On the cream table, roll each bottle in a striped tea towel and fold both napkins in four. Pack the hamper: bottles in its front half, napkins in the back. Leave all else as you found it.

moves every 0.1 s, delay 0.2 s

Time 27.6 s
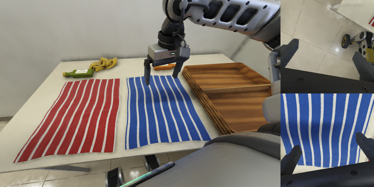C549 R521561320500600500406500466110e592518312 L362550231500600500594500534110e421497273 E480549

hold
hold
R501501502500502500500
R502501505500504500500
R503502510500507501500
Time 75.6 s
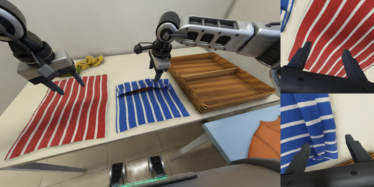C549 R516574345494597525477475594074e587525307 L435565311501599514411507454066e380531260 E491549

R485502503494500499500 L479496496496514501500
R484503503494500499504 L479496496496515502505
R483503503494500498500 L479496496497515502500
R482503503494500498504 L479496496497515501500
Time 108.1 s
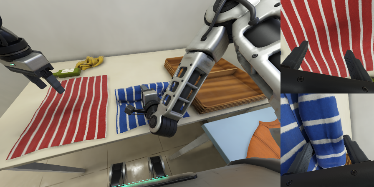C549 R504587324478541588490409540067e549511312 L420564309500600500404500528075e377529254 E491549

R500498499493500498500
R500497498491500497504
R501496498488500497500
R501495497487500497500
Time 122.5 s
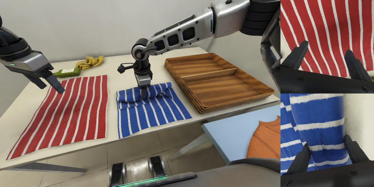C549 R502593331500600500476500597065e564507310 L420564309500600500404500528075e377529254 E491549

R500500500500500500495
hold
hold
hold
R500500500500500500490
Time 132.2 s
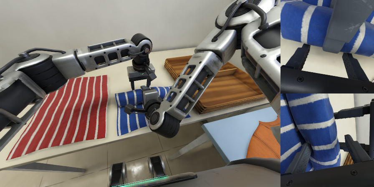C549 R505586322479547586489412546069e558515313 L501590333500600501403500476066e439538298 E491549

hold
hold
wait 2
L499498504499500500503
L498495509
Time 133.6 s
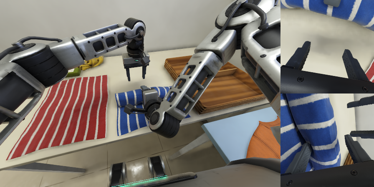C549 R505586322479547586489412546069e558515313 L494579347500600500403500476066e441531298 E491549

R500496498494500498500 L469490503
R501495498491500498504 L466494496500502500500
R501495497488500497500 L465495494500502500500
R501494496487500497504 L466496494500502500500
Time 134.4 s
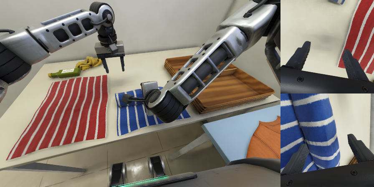C549 R505582320483569570483428567083e569503308 L466571347500600501402500481066e417528293 E491549

R500496500486500497500e511491493 L470497494499502501500
R499497501486500497504 L475497495
R500498503487500497500 L482498496500501500500
R499499504487500497500 L488499498
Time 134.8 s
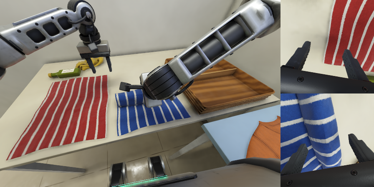C549 R505581319487584553480445581087e574499305 L452570345500600500401500484066e408528288 E491549

R499500504486500496500 L494499499
R499500505486500496500
R499500505486500497500
R499500505486500497503
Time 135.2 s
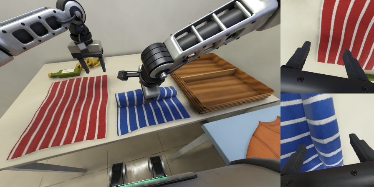C549 R505580321492593535478464591087e575500305 L448569344500600500401500484066e406528287 E491549

R499500506487500496500
R499499505487500496500
R499499504488500497500
R499499504490500498500
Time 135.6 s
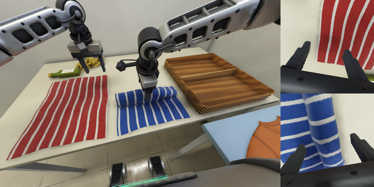C549 R504580324497599515476485596090e574503307 L448569344500600500401500484066e406528287 E491549

R499500503493500499500
R499500502496500499500
R500500501498500499500
hold
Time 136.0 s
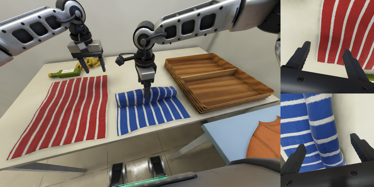C549 R504580325500600501476499597090e572506308 L448569344500600500401500484066e406528287 E491549

hold
R500502500
R500504500500500500497
R500507500
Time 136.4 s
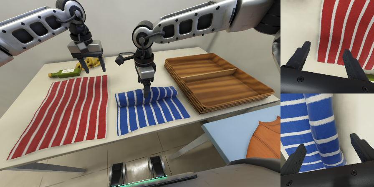C549 R504580325500600500476500597090e571506309 L448569344500600500401500484066e406528287 E491549

R500510499500500500497e499500500
R500513499
R500514499500500500497 L500500500
R500513499
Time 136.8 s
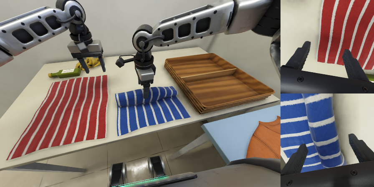C549 R504583325500600500476500597084e570507309 L448569344500600500401500484066e406528287 E491549

R501511499
R501508499
R500505499
hold
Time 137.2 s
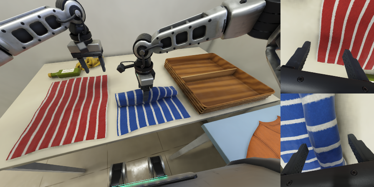C549 R504588325500600499476501597081e570509310 L448569344500600500401500484066e406528287 E491549

R500501500
hold
hold
R500500500500500500474
hold
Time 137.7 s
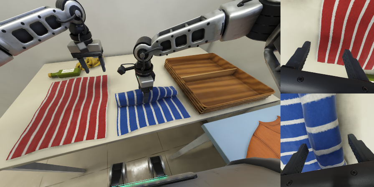C549 R504589324500600499476501597081e570509310 L448569344500600500401500484066e406528287 E491549

hold
hold
R500499500500500500490
R500499500500500500490
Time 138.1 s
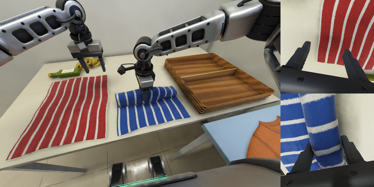C549 R504589324500600499476501597055e570509310 L448569344500600500401500484066e406528287 E491549

R500500500500500500490
R500500500500500500490
R500500501500500500490
R500500501500500500490
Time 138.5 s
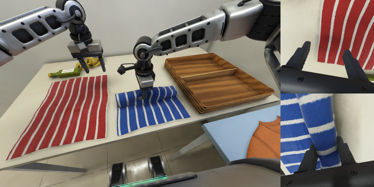C549 R504589324500600499476501597037e570509310 L448569344500600500401500484066e406528287 E491549

R500500500501500500490
hold
hold
hold
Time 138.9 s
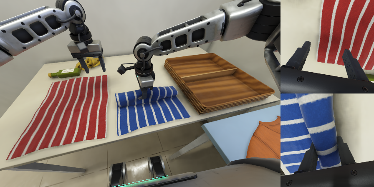C549 R504589324500600500476500597036e570509310 L448569344500600500401500484066e406528287 E491549

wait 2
R499500501502500501500
R499500501504500501500
R500499501506500502500
R500498502509500502500
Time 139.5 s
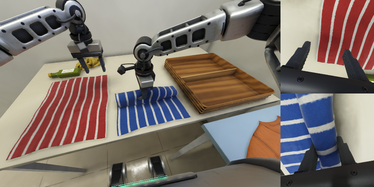C549 R504589325500600502476498597036e570509310 L448569344500600500401500484066e406528287 E491549

R500498503512500503500
R500498502513500503500
R500498502514500503500
R499499503514500503500
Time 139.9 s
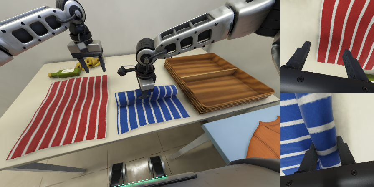C549 R504589325496599516476483596036e572506308 L448569344500600500401500484066e406528287 E491549

R499499502514500503500
R499499502514500503500
R500499502514500504500e497496499
R500500502514500504500
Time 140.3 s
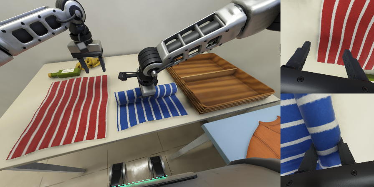C549 R504588326492593537478462590036e572503307 L448569344500600500401500484066e406528287 E491549

R500500502514500503500
R499501502514500503500
R499501503514500503500
R499501503514500503500
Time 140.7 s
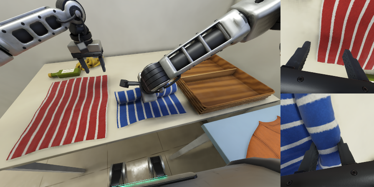C549 R504588327487582555480443580036e570505308 L448569344500600500401500484066e406528287 E491549

R499502502513500503500
R499502502513500504500
R500502502512500503500
R500502502510500502500
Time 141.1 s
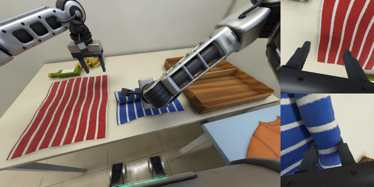C549 R503589328483568571484427566036e566510311 L448569344500600500401500484066e406528287 E491549

R499502502507500502500
R499501502505500501500
R500501501
R500501500501500500500e496498500
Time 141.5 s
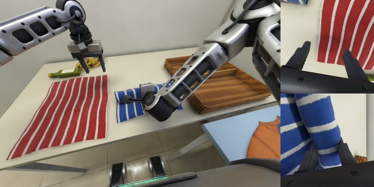C549 R503590328481557580487418556036e563514312 L448569344500600500401500484066e406528287 E491549

hold
hold
hold
R500500501500500500510
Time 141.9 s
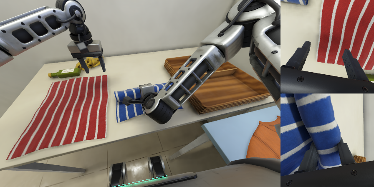C549 R503590328480556581487417554036e562514312 L448569344500600500401500484066e406528287 E491549

R500500501500500500508
hold
R500500500
hold
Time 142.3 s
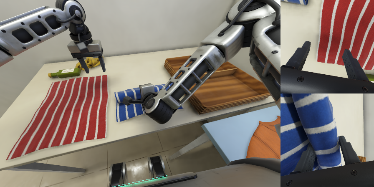C549 R503590329480556581487417554044e562514312 L448569344500600500401500484066e406528287 E491549

R501499498
R501497495
R502495493
R502494490499500500509
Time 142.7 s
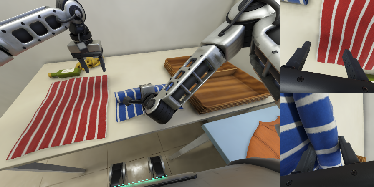C549 R503589327481556581487417554045e562513312 L448569344500600500401500484066e406528287 E491549

R503492488496500499500
R503491489492500498507
R502492492488500497500
R502493495486500496508
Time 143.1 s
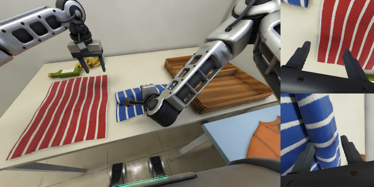C549 R504586323481561577486421559061e565510311 L448569344500600500401500484066e406528287 E491549

R501494496486500496500
R501494496486500497507
R501494497486500497500e511485491
R500495498486500496506
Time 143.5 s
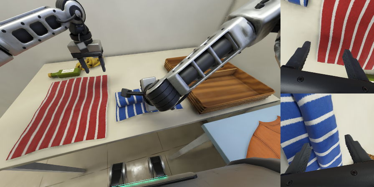C549 R505583321485577562482436575076e571503308 L448569344500600500401500484066e406528287 E491549

R499497500486500496500
R500499502485500497503
R500500504485500497500
R499501506486500496503
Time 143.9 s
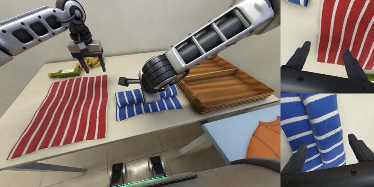C549 R505582321490589544479455587085e575500305 L448569344500600500401500484066e406528287 E491549

R498503507486500496500
R498503507486500497504
R499502507486500497500
R499502506486500496500
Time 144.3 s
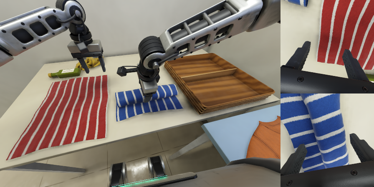C549 R504582324494597523477476594092e574502306 L448569344500600500401500484066e406528287 E491549

R498502505488500497500
R498501504490500498503
R499501504492500498500
R500501503495500499500
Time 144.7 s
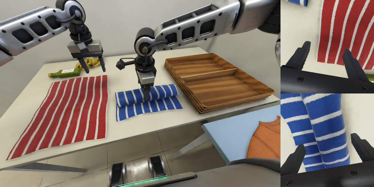C549 R504583326499600505476495597095e571506309 L448569344500600500401500484066e406528287 E491549

hold
R500500500
hold
hold
R500502501
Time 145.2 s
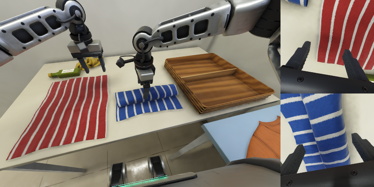C549 R503583327500600500476500597095e571508309 L448569344500600500401500484066e406528287 E491549

R500504501500500499500
R500507501e496500501
R500509501e497501501
R500511502
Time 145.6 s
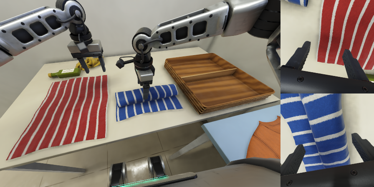C549 R503585327501600500476500597095e570508310 L448569344500600500401500484066e406528287 E491549

R500514502500500500497
R499513501500500500497
R499510501
R500507501
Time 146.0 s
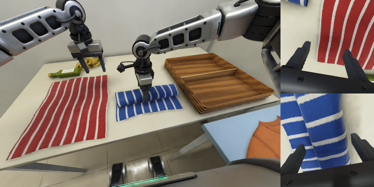C549 R503590327501600500476500597092e568510311 L448569344500600500401500484066e406528287 E491549

R500506501
hold
hold
hold
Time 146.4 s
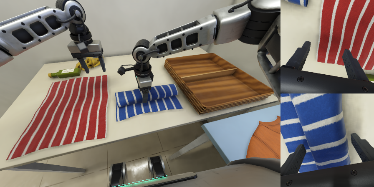C549 R503593328500600500476500597092e568512311 L448569344500600500401500484066e406528287 E491549

R500500500500500500496
hold
R500500499
hold
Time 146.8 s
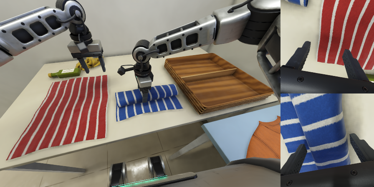C549 R503593328500600500476500597088e568512311 L448569344500600500401500484066e406528287 E491549

R500500500500500500489
hold
R501500500
hold
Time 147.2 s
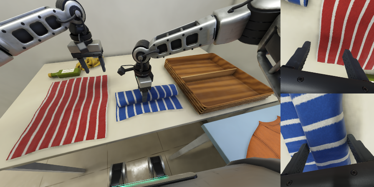C549 R503593328500600500476500597077e568512311 L448569344500600500401500484066e406528287 E491549

R500500499500500500489
hold
hold
hold
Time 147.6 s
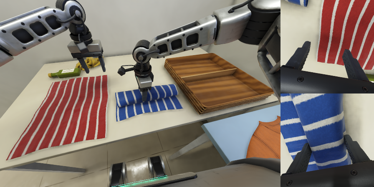C549 R503593328500600500476500597066e568512311 L448569344500600500401500484066e406528287 E491549

R500500500500500500495
hold
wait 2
R500500500500500500490
R500500500500500500490
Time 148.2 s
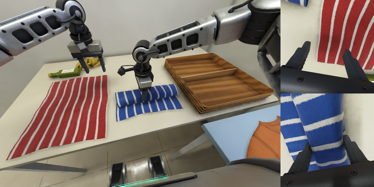C549 R503593328500600500476500597061e568512311 L448569344500600500401500484066e406528287 E491549

R500501499500500500490
R500500499500500500490
R500500500499500500490
hold
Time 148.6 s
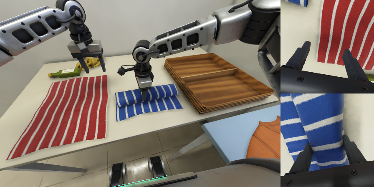C549 R503593327500600500477500597058e568511311 L448569344500600500401500484066e406528287 E491549

hold
hold
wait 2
R500500500502499501500
R500500500504499501500
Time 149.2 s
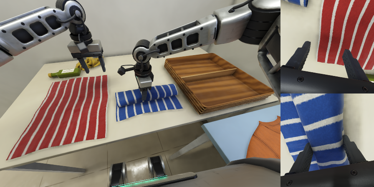C549 R503593328500600500477500597058e568512311 L448569344500600500401500484066e406528287 E491549

R500498500506500502500
R500497501509500502500
R500497501511500503500
R500496501513500503500
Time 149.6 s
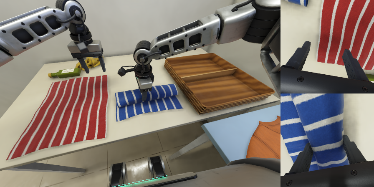C549 R503592327498600507476493597058e570510310 L448569344500600500401500484066e406528287 E491549

R500496501514500503500
R499496501514500503500e500489496
R500497500513500503500e499489496
R500497500513500504500
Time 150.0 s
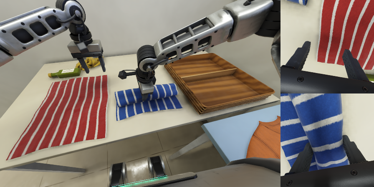C549 R503591328494596527477472593058e571505308 L448569344500600500401500484066e406528287 E491549

R500497500514500504500
R500498500514500503500 L501500500
R500498500514500503500 L504501501
R500498500513500503500 L509502501
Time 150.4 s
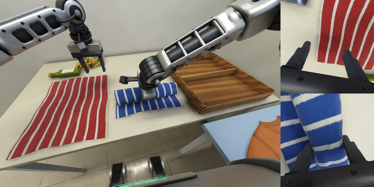C549 R503590328488588546479452585058e571504308 L448569344500600500401500484066e406528287 E491549

R500499500513500503500 L515503501
R500499500514500503500 L520503502500499500500
R500499500514500503500 L526504503500498500500
R500500500514500504500 L530505503500498500500
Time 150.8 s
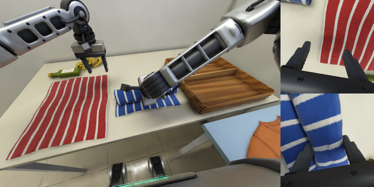C549 R503589328485576563482435574058e568507310 L453570345500600500401500484066e410528289 E491549

R500500500514500504500e485512505 L532505503500498500500
R500501499513500503500 L532504503
R500501500512500503500 L531505503500499500500
R500501500510500502500 L531505503500498500500
